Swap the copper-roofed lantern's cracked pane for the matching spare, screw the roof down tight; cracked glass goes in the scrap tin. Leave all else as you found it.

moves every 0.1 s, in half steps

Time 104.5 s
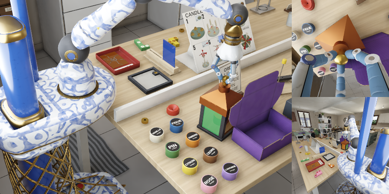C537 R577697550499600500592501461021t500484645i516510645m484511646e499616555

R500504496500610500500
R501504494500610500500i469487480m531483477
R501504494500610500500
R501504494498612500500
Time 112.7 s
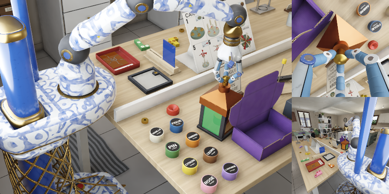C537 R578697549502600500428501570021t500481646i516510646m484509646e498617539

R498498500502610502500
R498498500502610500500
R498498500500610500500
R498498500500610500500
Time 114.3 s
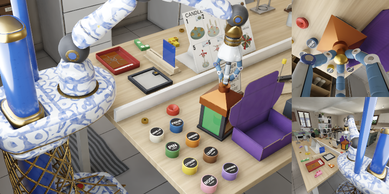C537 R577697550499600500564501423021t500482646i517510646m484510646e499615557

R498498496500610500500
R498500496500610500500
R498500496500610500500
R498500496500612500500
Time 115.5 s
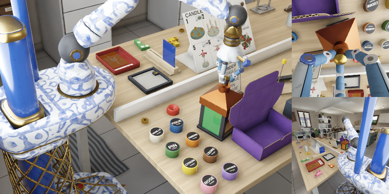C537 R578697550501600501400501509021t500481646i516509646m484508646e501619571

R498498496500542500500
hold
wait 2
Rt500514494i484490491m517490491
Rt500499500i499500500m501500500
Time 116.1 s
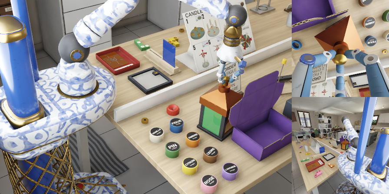C537 R578697550501600501402501521022t500481647i516510646m483509646e501619572

Ri501500500m499500500
Rt500499500i501501500m499500500
Rt500499499i502501499m500500499
Rt500498499m500501499
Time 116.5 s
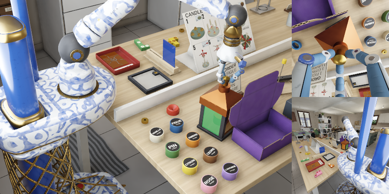C537 R577697550501600501402501521027t500478646i518511646m480510647e501619572

Rt500496499i504502500m498502499
Rt500497500m498503499
Ri503501501m498503500
R500500500m499501501
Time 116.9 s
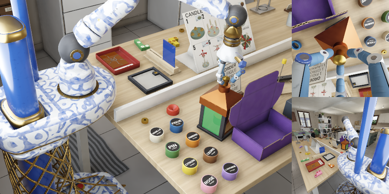C537 R577697549501600501402501521034t500475646i521512647m478513646e501619572

R500500500500484500500
R500500500500458500500
R500500500500430500500
R500500500500408500500
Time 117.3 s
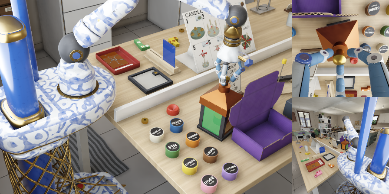C537 R577697549501600501401501484034t500475646i522512647m477513647e501618571

R500500500500396502500
R500498500500390502500
R500498500500390500500
R500500500500390500500
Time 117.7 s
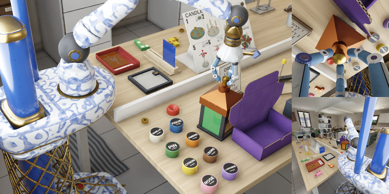C537 R577697549499600501443501418034t500475646i522512647m477513647e500617566

R500500500500390500500
R500500500500390500500
R500500500500390500500
R500500500500390500500
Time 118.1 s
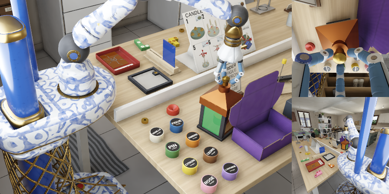C537 R577697549499600500520500402034t500475646i522512647m477513647e500616562

R500498502500388502500
R500498502500390502500
R500500500500390502500
R500500500500390500500e497498472
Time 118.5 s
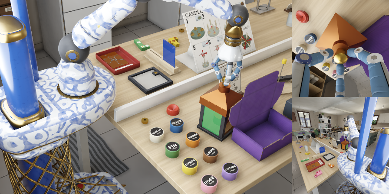C537 R577697549499600499586501448034t500475646i522512647m477513647e500616558

R500500500502390500500
R498498500500390500500
R500500502500390502500
R500500502500390502500
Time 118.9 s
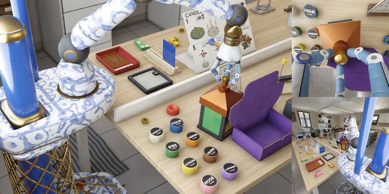C537 R577697549499600499596501526034t500475646i522512647m477513647e499615552

R500500500500390500500
R500500500500390500500
R500498500500390500500
R500498500500390500500
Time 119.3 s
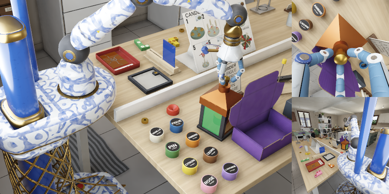C537 R577697549501600499547501588034t500475646i522512647m477513647e498615548

R500500500500392500500
R500500500500390500500
R500500500500390500500
R500500500500390500500
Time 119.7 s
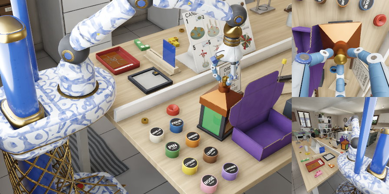C537 R577697549501600500469501595034t500475646i522512647m477513647e498616543

R500500502500390500500
R500498500500390500500
R498498500500390500500
R500500500500390500500
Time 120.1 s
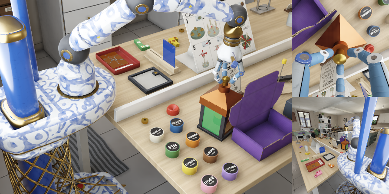C537 R577697549501600501409500542034t500475646i522512647m477513647e498617538

R500500502500400500500
R500500500500416500500
R500500500500442500500
R500500500500474498500
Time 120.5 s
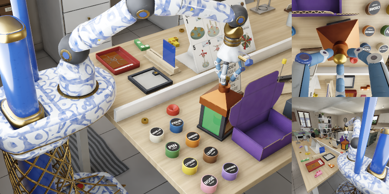C537 R577697549500600501400500490034t500475646i522512647m477513647e499619535

hold
R500498500500500500500
hold
hold
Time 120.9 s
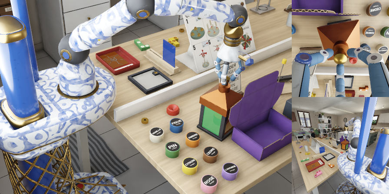C537 R577697549501600501401501489034t500475646i522512647m477513647e499619535

Rt500504501i495497500m505498500
hold
Rt500505500i495497500m505497500
Rt500506500i499500500m505497500
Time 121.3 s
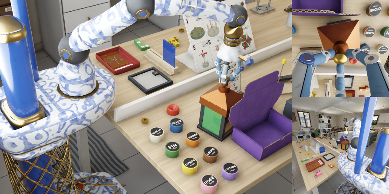C537 R577697549501600501401501489026t500479647i518510647m482510647e499619535

Rt500501499m505497499
Rt500506497i492495496m507496496
Rt500515492i479488488m518490489
Rt500520490i474485484m523487485
R500498500500516500500
